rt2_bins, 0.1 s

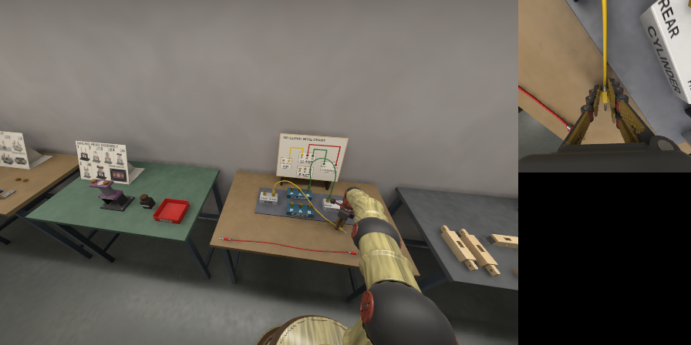R 646 -250 29, -2 -2 -100, 79 -62 -1, 16. Base. Camera 64 193 960, 74 4 -67, 5 -100 0

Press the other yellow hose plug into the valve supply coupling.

0 129 130 144 138 124 128 255 128 128 128
